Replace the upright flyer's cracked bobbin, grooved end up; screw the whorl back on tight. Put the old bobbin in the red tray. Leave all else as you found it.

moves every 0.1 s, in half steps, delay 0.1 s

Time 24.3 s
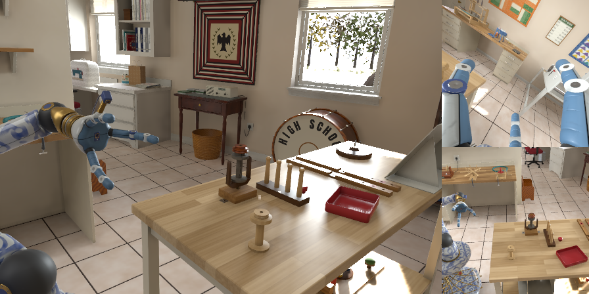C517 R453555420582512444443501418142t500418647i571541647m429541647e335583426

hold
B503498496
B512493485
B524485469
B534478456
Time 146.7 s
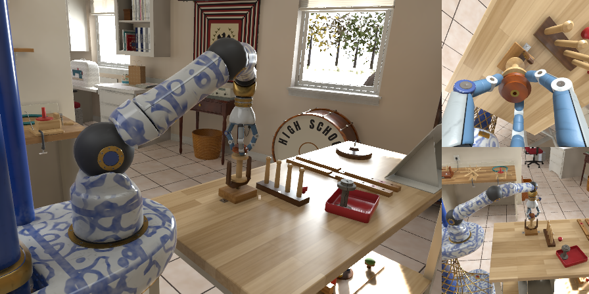C517 R520585531499600500575500433048t500468646i530509645m477524646e505508452

Ri464495483m523466481
R498496499500504500500i464496483m521464481
Ri464497483m521463481
R498496499500504500500i464497484m520462481
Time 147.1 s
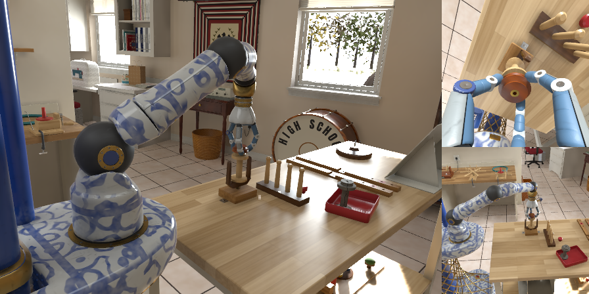C517 R520585531500600500568500427048t500468646i529510645m478525646e504507452

hold
R498496499500506500500i466495484m520462480
R500498500500518500500i464494483m526471481
R500498500500528500500
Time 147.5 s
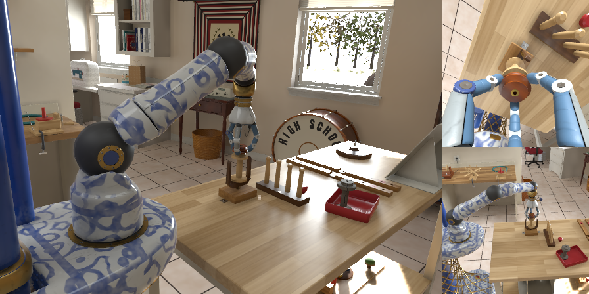C517 R520585531500600500567500426048t500468646i528513646m471514646e504507452

R500498500500524500500
hold
hold
R500498500500504500500t500520492i471492487m524479486
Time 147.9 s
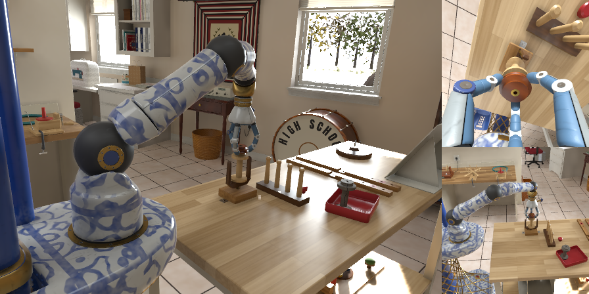C517 R520585531500600500560500420048t500468646i529513646m472516646e504507452

R500498500500502500500t500507498i490498497m508492497
R500496500500500500500t500499500i500500501m499500500
R500496500500500500500t500499500i501501500m499500500
R500498500500500500500t500498500i501501500m498500500
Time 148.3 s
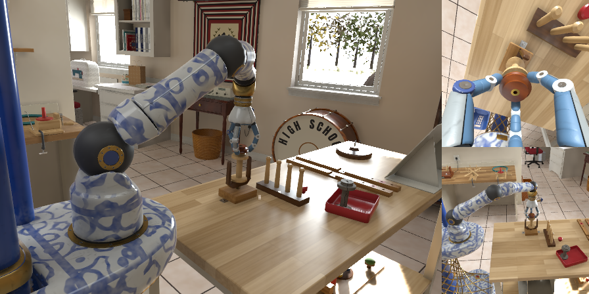C517 R520585530500600500561500421050t500467646i530513646m472517647e504507452

R501494498500498500500t500498500i501501500m498500500
R499468497503496499500t500495500i505504500m495503500
R494440491504494498500t500487500i509508500m490506500
R478428467510484492500t500484500i513510500m487508500e487442439
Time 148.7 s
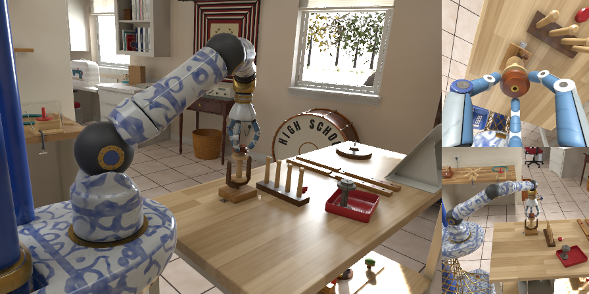C517 R520581530500600501563501422059t500462646i533516647m468519647e503505452

R464432441516474489500t500482500i515511500m484509500
R454442423519470486500t500483500i516511500m484509500
R448450417517470485500t500483501i516511500m483509500
R447458416515470484500t500486500i513508499m487507499e428420386
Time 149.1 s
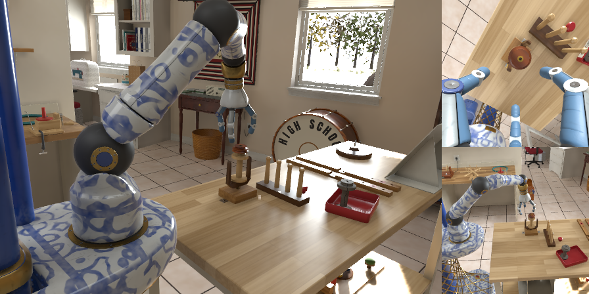C517 R513568518508599513576502435101t500440646i550529647m450529647e498490434

R446462413515470484500i508505500e417430388
R451470421514472485500e411444401
R458480433511476486500t500499500m498501500e421462419
R475492461505486492500e457484452
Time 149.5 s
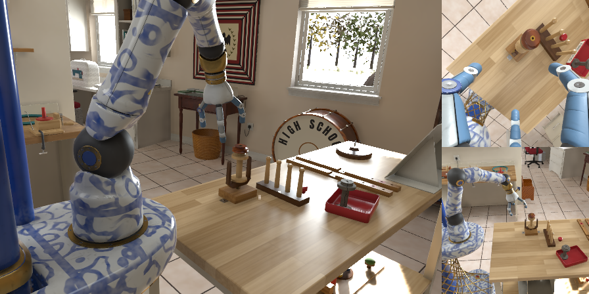C517 R503561502517595527587498451124t500429647i561535647m440535646e480475412

Re487496483
hold
hold
R498498499
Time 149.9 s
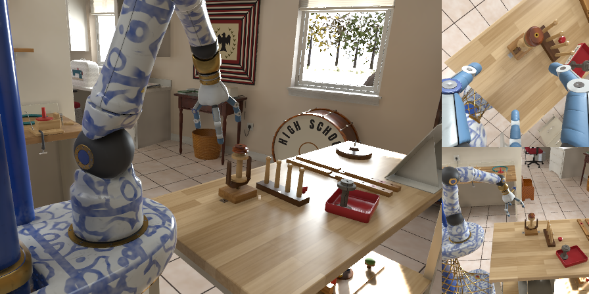C517 R501560499518594529589497455125t500429647i561535647m439535647e474472406

hold
hold
hold
hold
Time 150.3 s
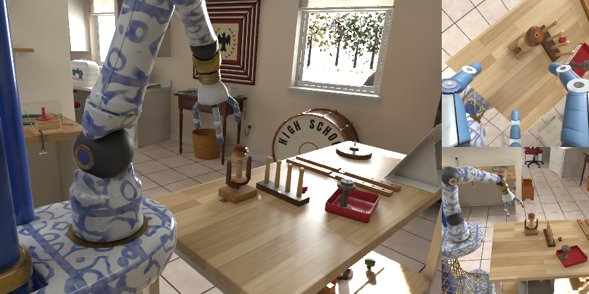C517 R500560499518594529589497455125t500429647i561535647m439535647e475472406

hold
hold
hold
hold
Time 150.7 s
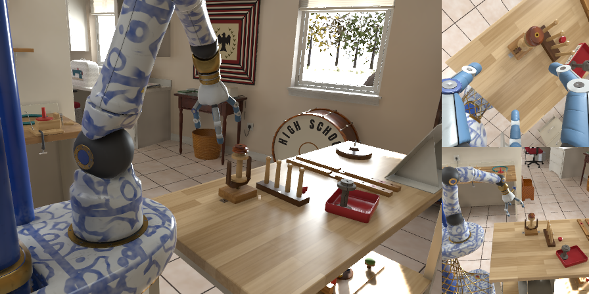C517 R500560499517594529589497455125t500429647i561535647m439535647e475472406

done
